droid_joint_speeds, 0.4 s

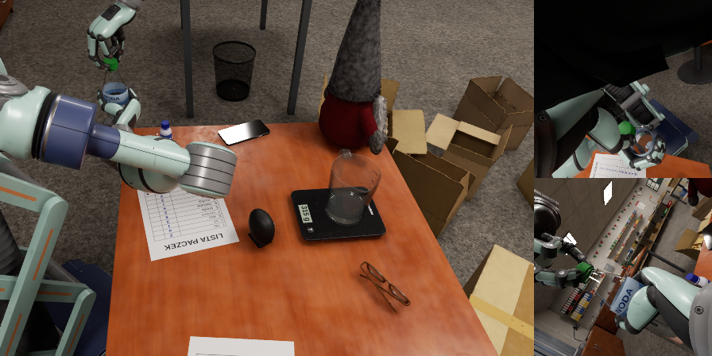R joints 62 46 -116 122 105 54 41, 418 -1 202, 12 98 14, 99 -12 0, 18, tips 13 29 122, 21 67 124, 5 56 123, -12 61 121. L joints 97 5 -90 79 131 -106 -109, 418 -34 300, 0 -1 -100, 99 -14 0, 22, tips 21 -28 124, 23 -66 126, 4 -64 124, -10 -43 56. Torso joints 405. Camera -163 -846 866, 62 37 -70, 58 -81 9

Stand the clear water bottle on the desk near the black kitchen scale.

[0.00, 0.00, 0.00, 0.00, 0.00, 0.00, 0.00, 0.97, 0.000, 0.000, 0.000, 0.000, 0.000, 0.000, 0.000, 0.000, 0.000, 0.000, 0.000, 0.000, 0.00, 0.00, 0.00, 0.00, 0.00, 0.00, 0.00, 0.76, 0.037, 0.075, 0.030, 0.002, -0.049, 0.015, -0.003, -0.033, 0.013, 0.000, 0.000, 0.000, 0.000]
